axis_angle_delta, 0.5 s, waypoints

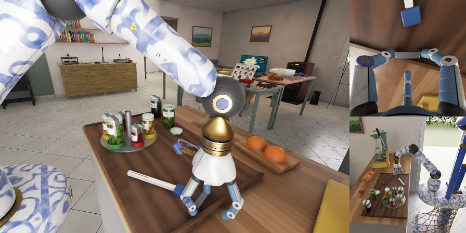R 484 -244 32, 0 0 -100, 98 -20 0, 63, tips 0 -39 147, 35 20 146, -34 20 147. Base. Camera 244 -432 366, 54 75 -38, 81 -58 3

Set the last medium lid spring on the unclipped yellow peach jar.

position: 0.0 0.0 0.0; rotation: -0.03 -0.80 0.59 0.1; gripper: 3.8; thumb: 0.0 0.8 -0.1; index: -0.9 -0.6 -0.2; middle: 1.0 -0.5 -0.2
base: 0.0 0.0 0.0
